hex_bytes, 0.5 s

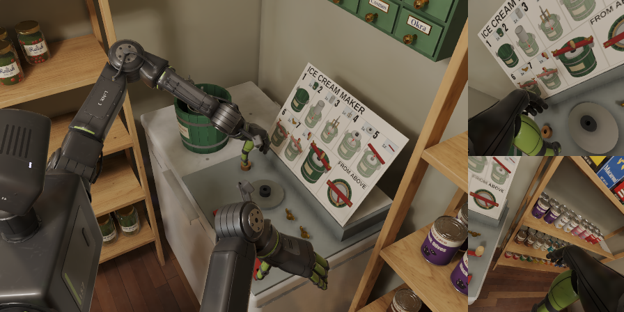R 110 740 437, 0 100 0, 100 0 7, 96, tips 15 -12 123, 21 106 124, 4 106 125, -13 107 122, -28 104 102. L 61 860 909, 0 100 1, -73 0 -68, 64, tips 15 -7 125, 21 -87 125, 4 -87 125, -12 -87 122, -28 -89 109. Base. Camera 1852, 0 69 73, 100 0 0

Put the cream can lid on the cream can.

7FF804802800800800000800800800800800800800800800800800800800800800B37870A8B80E8099DC542800800800800800800800800800800800800800800800800800800
